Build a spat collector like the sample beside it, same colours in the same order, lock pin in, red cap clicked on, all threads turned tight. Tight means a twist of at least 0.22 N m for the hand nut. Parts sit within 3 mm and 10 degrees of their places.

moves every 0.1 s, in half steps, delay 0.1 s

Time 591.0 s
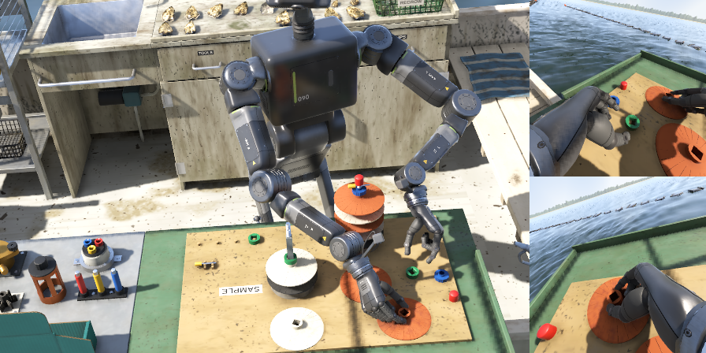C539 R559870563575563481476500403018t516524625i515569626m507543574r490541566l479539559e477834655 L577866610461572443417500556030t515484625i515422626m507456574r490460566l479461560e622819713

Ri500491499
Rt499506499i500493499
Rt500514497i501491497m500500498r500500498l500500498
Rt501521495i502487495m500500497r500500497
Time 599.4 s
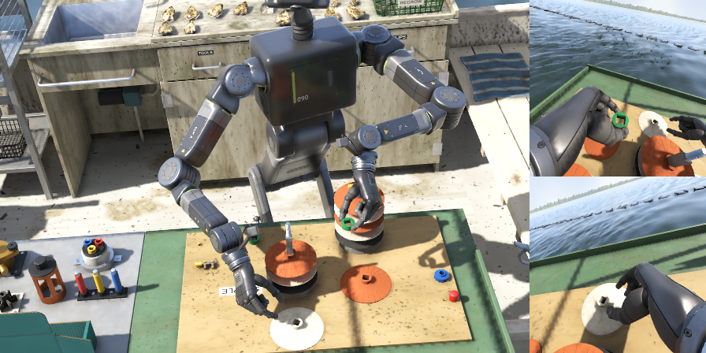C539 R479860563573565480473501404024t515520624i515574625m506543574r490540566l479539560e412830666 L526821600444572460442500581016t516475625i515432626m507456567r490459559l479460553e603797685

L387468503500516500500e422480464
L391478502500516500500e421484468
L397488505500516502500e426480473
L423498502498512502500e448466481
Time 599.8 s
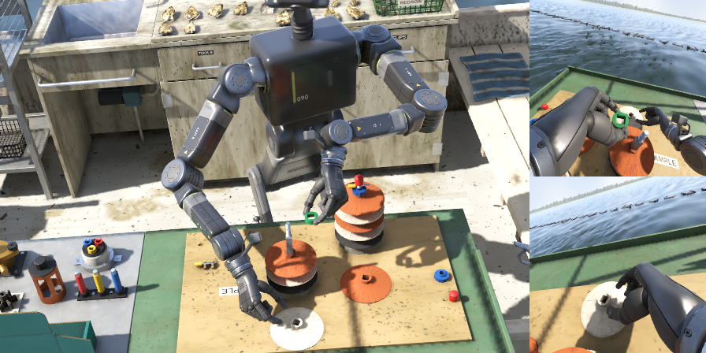C539 R481862562573565482476500403024t515520624i515574625m506543574r490540566l479539560e414830665 L502815600440572466451500587016t516475625i515432626m507456567r490459559l479460553e588793677

L448498504498508500500e465462488
L476500502t500492498i501508498r500500499e479480494
L492498503500502500500t500494499i501506499e494492499
Le496496499
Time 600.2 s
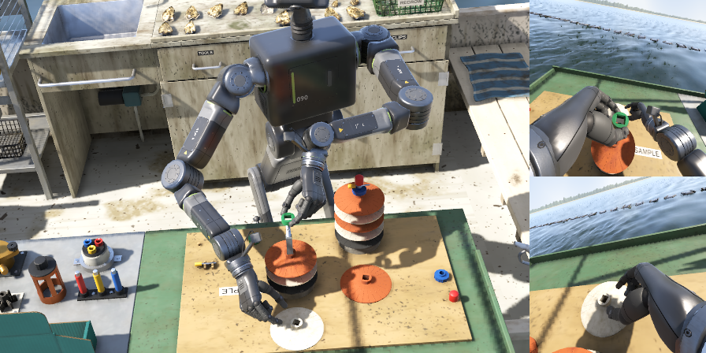C539 R481862562573566482476500403024t515520624i515574625m506543574r490540566l479539560e414830664 L490815600438572470457501590016t516475625i515432626m507456567r490459559l479460553e580788674

L503498504
L503496504r500500501
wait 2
R503498504 L505496503
hold
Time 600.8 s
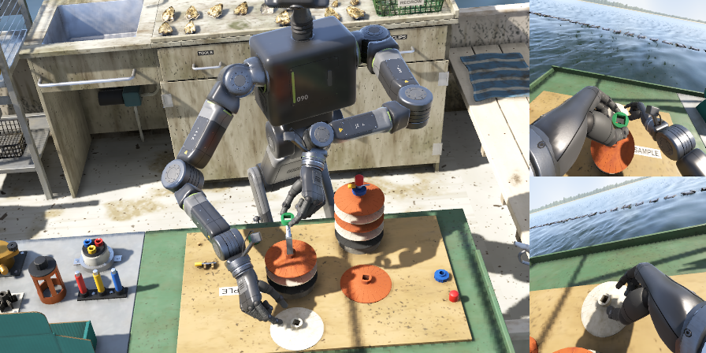C539 R481862562573566482476500403024t515520624i515574625m506543574r490540566l479539560e414830664 L490815600437572470457500590016t516475625i515432626m507456567r490459560l479460553e580787674

hold
R503496504 L501498504
hold
hold
R514506497 L501508504
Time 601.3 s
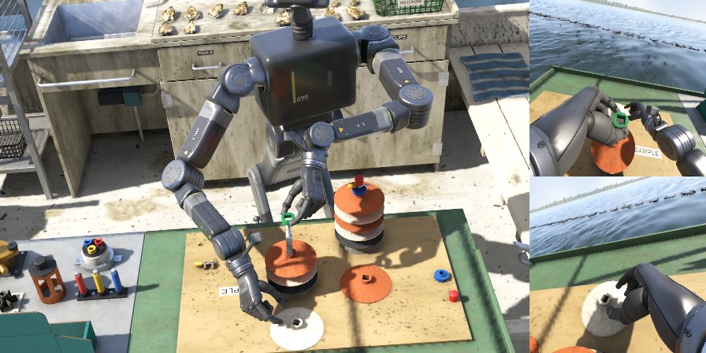C539 R481862562573566482476500403024t515520624i515574625m506543574r490540566l479539560e414830665 L490815600437572470457500590016t516475625i515432626m507456567r490459560l479460553e580787674

R527516493 L499518504
R537522489 L501526504500498502500
R537524489500500500500 L503530504
R529524493 L503542504
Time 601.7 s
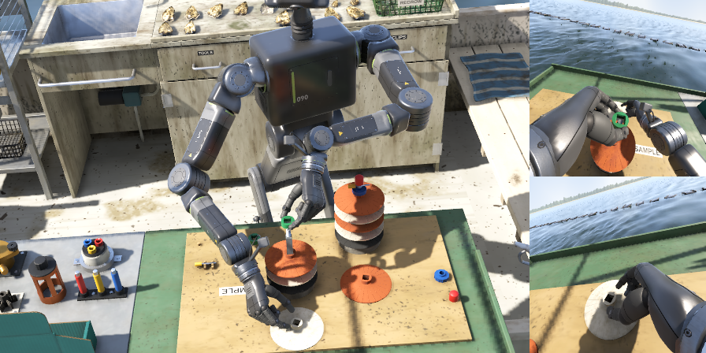C539 R486866560573566482476500403024t515520624i515574625m506543574r490540566l479539560e419832663 L490819600437572470457500590016t516475625i515432626m507456567r490459560l479460553e580789674

R518518497 L501552504
R508508501 L499546504
L499536504
L500534502e494514501
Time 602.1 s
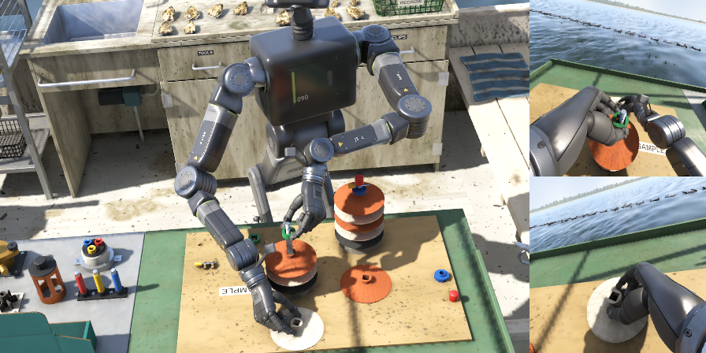C539 R490870559573565482476500403024t515520624i515574625m506543574r490540566l479539560e423834662 L490828601437572470457500590016t516475625i515432626m507456567r490459560l479460553e580796675

L502540502
L502552502
L503558504
L503550504
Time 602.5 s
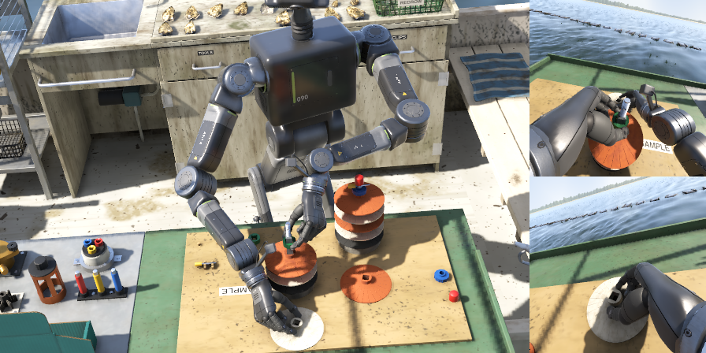C539 R490870559573565482476500403024t515520624i515574625m506543574r490540566l479539560e423834662 L490838600437572470457500590016t516475625i515432626m507456567r490459560l479460553e579800676

L503532504
hold
hold
Li501507498
